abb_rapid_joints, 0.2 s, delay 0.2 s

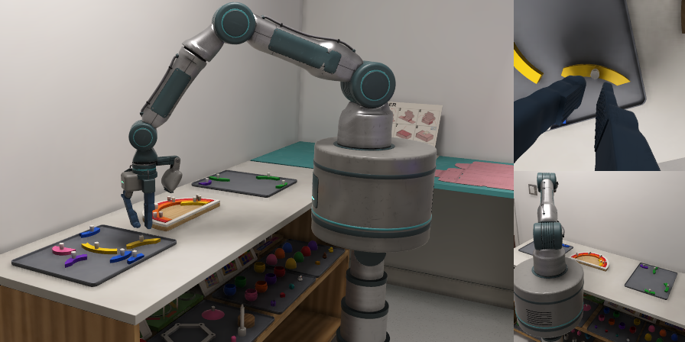R joints -17 62 85 0 33 -108, 625 178 828, 0 0 -100, -82 -57 0, 18. Torso joints 289. Base. Camera 148 1632 1332, 11 -97 -23, -99 -12 2
MoveAbsJ [-16.5,62.0,84.6,-0.2,33.2,-108.1], vmax, fine, tool0;
g_MoveTo 17.6;
Set_torso [288.8];
Set_base [0.0,0.0,0.0];

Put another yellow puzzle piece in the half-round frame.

MoveAbsJ [-16.6,62.1,84.4,-0.2,33.2,-108.1], vmax, fine, tool0;
Set_base [2.3,5.9,0.0];
